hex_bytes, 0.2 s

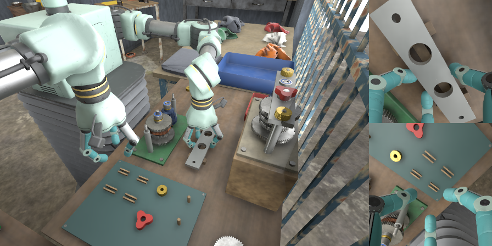R -168 342 299, 0 100 0, -97 0 26, 44, tips 0 -30 146, 26 15 146, -26 15 146. L 47 471 441, 3 100 -1, 91 -3 -40, 45, tips 0 38 147, 20 -18 144, -20 -18 144. Base. Camera 494, -1 66 75, 100 2 0

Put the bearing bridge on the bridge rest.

800800800800800800B058008008008008008008008008008008017E8800800800A9780085380F8317C880D7CF7C880D800800800
